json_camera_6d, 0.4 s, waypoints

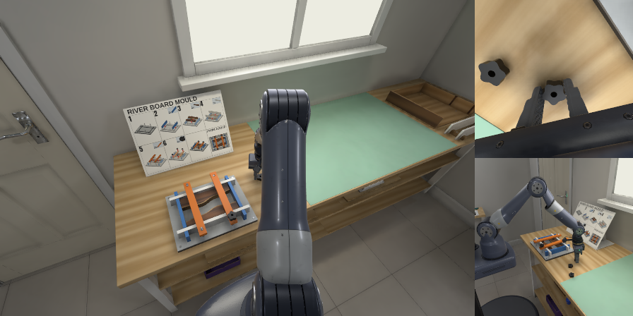R 101 83 945, -1 71 71, -100 -5 4, 31. Base. Camera 1524, 0 -71 -71
{"arm": {"position": [0.101, 0.083, 0.945], "rotation": [-0.059, 0.706, -0.706, -0.998, -0.047, 0.037], "gripper": 0.031}, "base": [0.000, 0.000, 0.000]}

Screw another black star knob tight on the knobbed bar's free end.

{"arm": {"position": [0.089, 0.036, 0.894], "rotation": [0.149, 0.700, -0.699, -0.989, 0.101, -0.110], "gripper": 0.000}, "base": [0.000, 0.000, 0.000]}
